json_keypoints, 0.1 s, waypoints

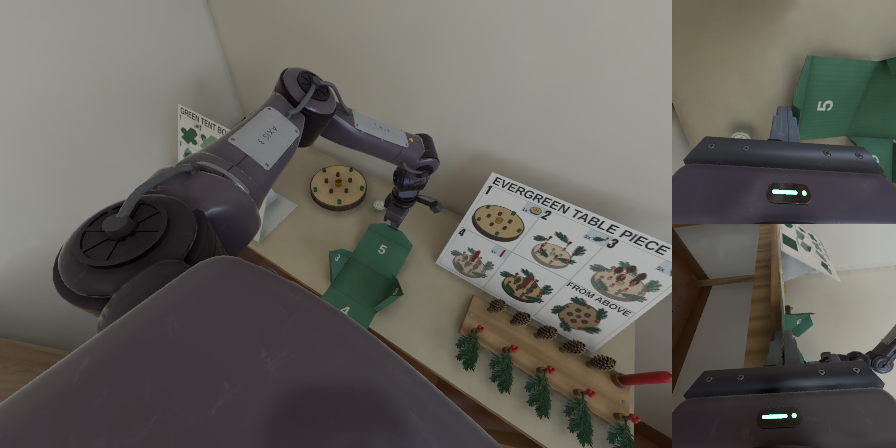R 243 140 1, 41 91 0, 0 0 100, 1. L 562 235 62, 1 0 -100, -99 -17 -1, 0. Base. Camera 107 51 717, 42 40 -82, 69 -72 0
{"right": {"points": [193.5, 30.5, 0.3, 242.8, 139.9, -10.0, 242.8, 139.9, 11.1]}, "left": {"points": [561.5, 234.4, 181.6, 552.5, 233.0, 61.5, 572.2, 236.4, 61.7]}, "base": [0.0, 0.0, 0.000]}

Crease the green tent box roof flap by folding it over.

{"right": {"points": [196.3, 30.4, 0.9, 245.5, 139.8, -9.3, 245.5, 139.8, 10.8]}, "left": {"points": [527.0, 228.1, 209.2, 516.9, 226.5, 89.3, 536.6, 229.9, 89.2]}, "base": [0.1, -0.4, 0.000]}
